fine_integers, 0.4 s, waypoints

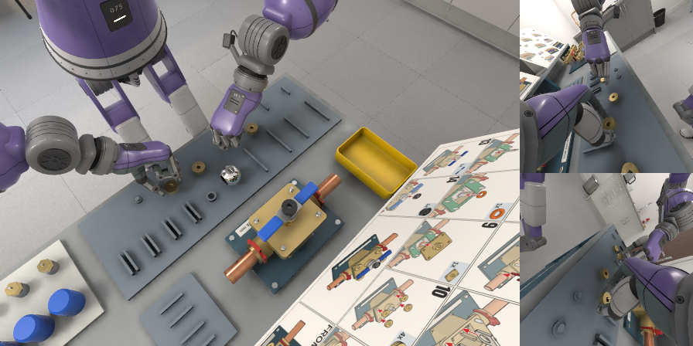R 313 -120 38, 40 1 -91, -2 100 0, 12, tips 15 28 125, 15 65 125, 7 45 63, -10 43 56. L 320 41 48, 0 0 -100, -23 97 0, 11, tips 16 -29 124, 16 -66 125, 7 -45 63, -10 -43 56. Base. Camera 655 -160 605, -37 30 -88, 66 75 -2
31329,-12023,3792,-310,27252,112,1224,1465,2802,12455,1505,6530,12526,676,4521,6305,-984,4318,5582,31981,4088,4769,3562,-31200,-65,1084,1562,-2933,12426,1593,-6581,12511,665,-4454,6298,-1027,-4340,5559,0,0,0

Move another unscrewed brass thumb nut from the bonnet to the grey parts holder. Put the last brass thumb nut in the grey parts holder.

30972,-11951,1825,-318,27261,105,0,1502,3621,12252,1617,5706,12324,674,4534,6313,-987,4244,5663,30837,3812,1832,3542,-31202,-59,0,1696,-4570,11944,1748,-5061,12031,667,-4459,6293,-1025,-4343,5551,7,-2,-1
